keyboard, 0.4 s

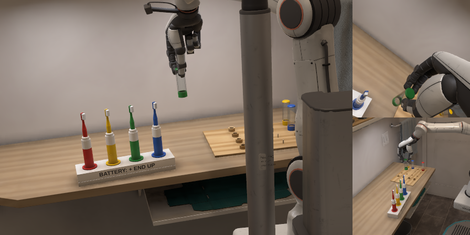R -16 337 1485, 2 100 1, -18 0 98, 20, tips 22 45 176, 34 87 178, 9 85 177, -14 60 80, -31 59 72. Camera 639, -3 31 95, 100 8 0

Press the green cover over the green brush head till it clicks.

> a88 r17 s29 q12 x15
